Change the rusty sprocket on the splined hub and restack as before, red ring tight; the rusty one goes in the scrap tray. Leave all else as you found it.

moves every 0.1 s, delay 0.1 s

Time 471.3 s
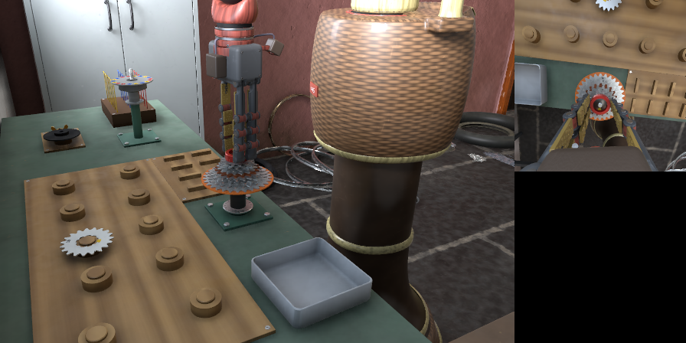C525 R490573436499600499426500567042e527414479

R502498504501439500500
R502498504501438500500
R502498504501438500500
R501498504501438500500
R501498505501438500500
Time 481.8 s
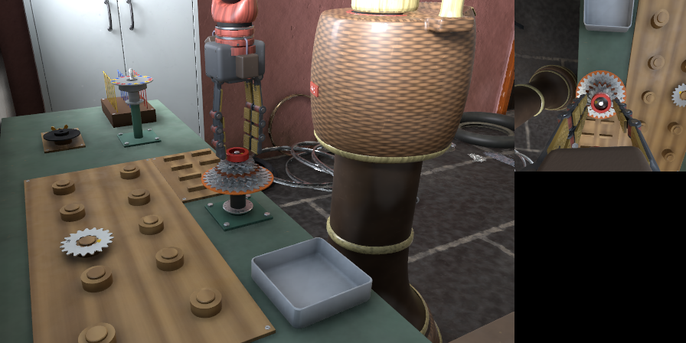C525 R490573437500600500407500464054e527414479

R501498501500561500500
R501499501500562501500
R501498501500562501500
R501498502500562500500
R501498502499562500500
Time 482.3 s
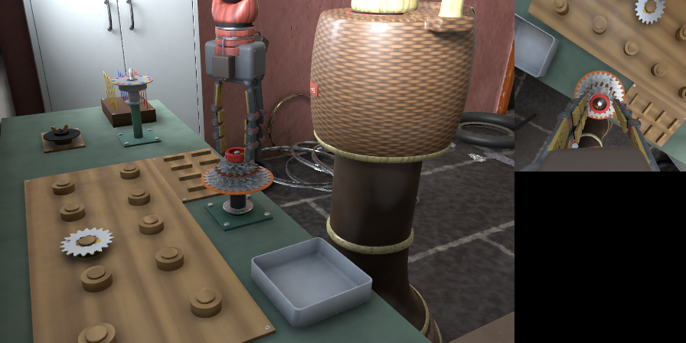C525 R490573437500600500425499566054e527414479

R501498501499562500500
R501498501500561500500
R501498501500561500500
R501499501500562500500
R501498501500562500500
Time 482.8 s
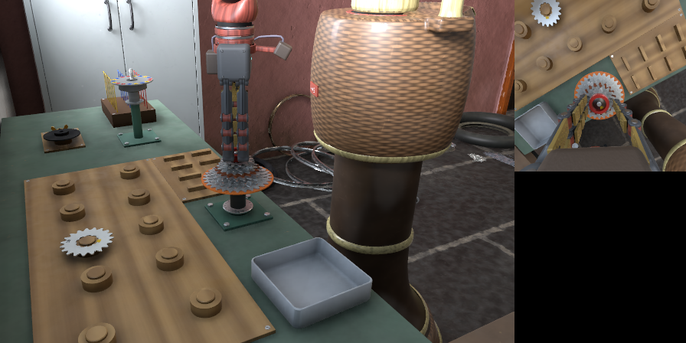C525 R490573437500600500525500597054e527414479

R501498501500562500500
R501498501500561501500
R501498501500561501500
R501498501500562500500
R501498501499562500500
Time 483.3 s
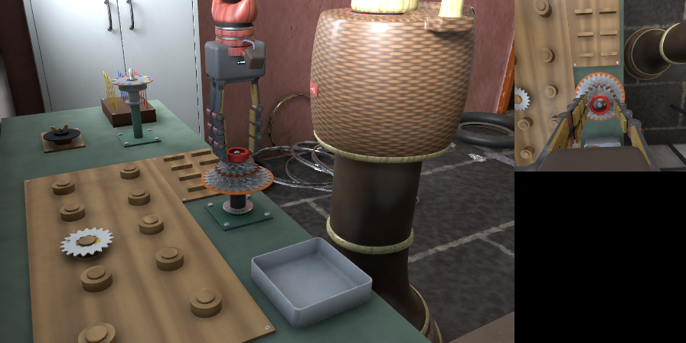C525 R490573437500600501594500533054e527414479

R501499502499558501478
R501498502500537501500
R501498501500515500500
hold
hold
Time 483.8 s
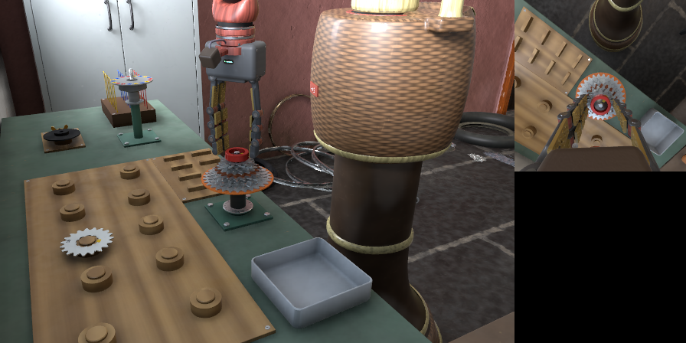C525 R490573437500600500591500458052e527414479

hold
hold
hold
hold
hold
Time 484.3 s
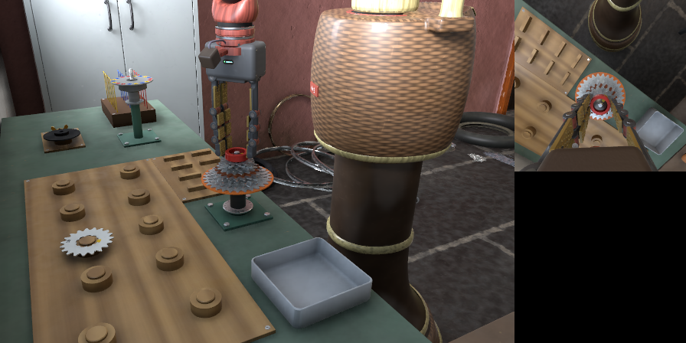C525 R490573437500600500591500458042e527414479

R500498502500496500500
R500498502500476500500
R500498501500453500500
R500498501500440500500
R501498501500438500500
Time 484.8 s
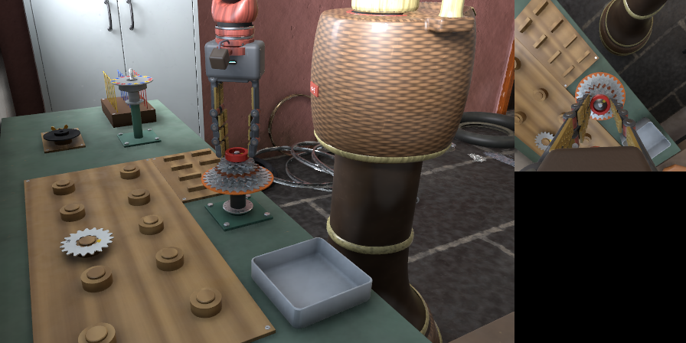C525 R490573437500600500600500500042e527414479

R501498501500439500500
R502498502500439500500
R502498502500438500500
R502498502500438500500
R502498502500438500500
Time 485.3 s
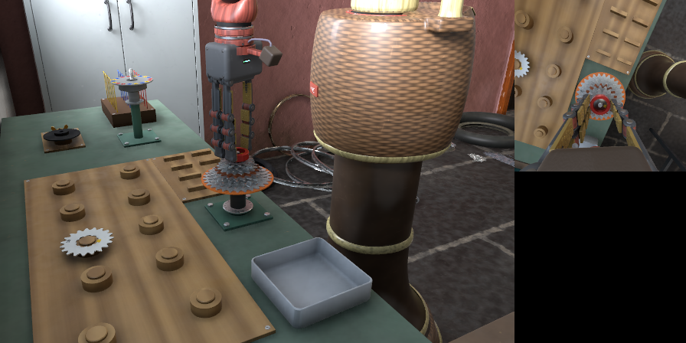C525 R489573437500600500546500589042e527414479

R503498503501438500500
R503498503501438500500
R503498503501438499500
R503498504501438499500
R503498504501438499500
